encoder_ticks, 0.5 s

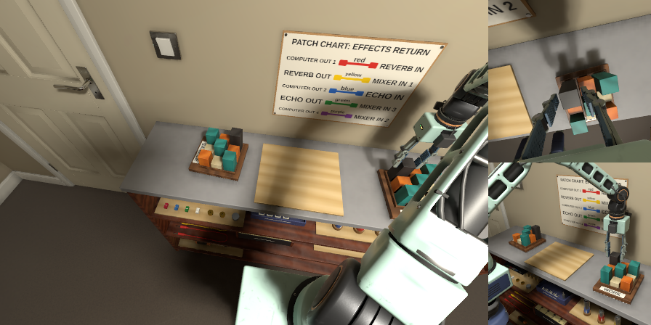R joints 33 47 1 83 -1 51 -35, 519 -305 964, 0 0 -100, 6 -100 0, 55. Torso joints 442. Base. Camera -7 147 1569, 58 10 -81, 16 -99 0
2420,2578,2062,2991,2033,2626,1653,55,442,0,0,2048

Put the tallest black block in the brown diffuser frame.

2422,2553,2062,2989,2033,2651,1652,58,442,0,0,2048
